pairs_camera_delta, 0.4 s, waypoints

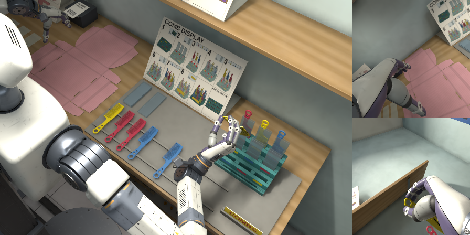R 159 8 1144, 24 -94 25, 80 4 -60, 18, tips 15 28 125, 23 61 125, 6 61 125, -11 43 56, -22 42 51. L -467 -335 1421, -4 58 81, -61 63 -49, 96, tips 15 12 123, 21 -106 124, 4 -106 125, -13 -107 122, -28 -104 102. Camera 1272, 4 -58 -81

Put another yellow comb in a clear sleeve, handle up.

R: position x=+34 y=-20 z=+12 rotation rx=+13.8 ry=-5.9 rz=+23.1 grip=-15 thumb thumb_x=+1 thumb_y=+16 thumb_z=-4 index index_x=-1 index_y=-8 index_z=-3 middle middle_x=+0 middle_y=-8 middle_z=-3 ring ring_x=+0 ring_y=+0 ring_z=+0 little little_x=+0 little_y=+0 little_z=+0 | L: position x=+0 y=+0 z=+0
